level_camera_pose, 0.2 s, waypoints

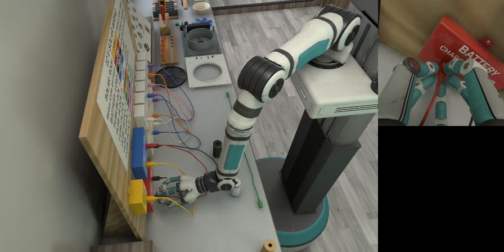R -153 965 476, -94 34 -8, 2 29 96, 23, tips 0 -20 146, 19 -6 146, 11 15 146, -11 16 146, -18 -6 146. Base. Camera 1059, -4 76 65, 100 5 0
R462741369406534492502529596023t500500500i500500500m500500500r500500500l500500500 B500500500

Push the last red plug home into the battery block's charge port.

R463741369407535492502529596044t500490501i510496501m507510501r494509501l489496500 B499499500
